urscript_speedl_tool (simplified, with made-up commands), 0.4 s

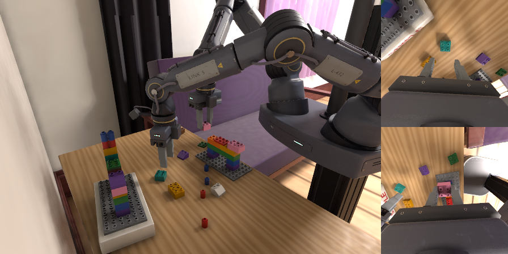R 47 326 731, 0 100 0, 83 0 55, 31. L -78 373 581, 1 100 0, 24 0 97, 50. Base. Camera 455, -1 42 91, 100 1 0

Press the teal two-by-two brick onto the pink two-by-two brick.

right: speedl(in_tool([-0.065, 0.028, 0.040, 0.00, 0.01, -0.17]), a=5)
right: rq_move(253)
left: speedl(in_tool([0.038, 0.001, 0.054, -0.01, 0.01, -0.10]), a=5)
left: rq_move(140)
set_base([0.000, 0.000, 0.000])
